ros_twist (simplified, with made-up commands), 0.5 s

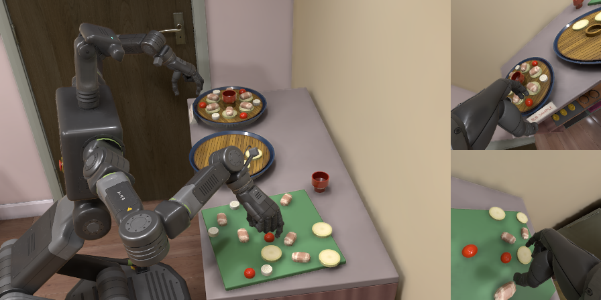R 419 -446 76, 0 1 -100, 60 -80 -1, 43, tips 15 7 124, 15 86 125, 6 44 74, -10 41 66, -22 39 59. L 401 295 118, 0 0 -100, -97 26 0, 62, tips 15 -8 124, 24 -85 126, 6 -86 126, -10 -40 66, -22 -39 60. Base. Camera 54 -1394 1063, 22 78 -58, 95 -31 -5

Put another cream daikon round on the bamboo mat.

right_twist: {linear: {x: 0.004, y: -0.070, z: -0.045}, angular: {x: 0.00, y: 0.00, z: 0.00}}
right_gripper: {position: 0.043}
right_thumb: {thumb_x: 0.000, thumb_y: 0.000, thumb_z: 0.000}
right_index: {index_x: 0.000, index_y: 0.000, index_z: 0.000}
right_middle: {middle_x: 0.000, middle_y: 0.000, middle_z: 0.000}
right_ring: {ring_x: 0.000, ring_y: 0.000, ring_z: 0.000}
right_little: {little_x: 0.000, little_y: 0.000, little_z: 0.000}
left_twist: {linear: {x: 0.000, y: -0.001, z: 0.000}, angular: {x: 0.00, y: 0.00, z: 0.00}}
left_gripper: {position: 0.062}
left_thumb: {thumb_x: 0.000, thumb_y: 0.000, thumb_z: 0.000}
left_index: {index_x: 0.000, index_y: 0.000, index_z: 0.000}
left_middle: {middle_x: 0.000, middle_y: 0.000, middle_z: 0.000}
left_ring: {ring_x: 0.000, ring_y: 0.000, ring_z: 0.000}
left_little: {little_x: 0.000, little_y: 0.000, little_z: 0.000}
cmd_vel: {linear: {x: 0.000, y: 0.000}, angular: {z: 0.000}}
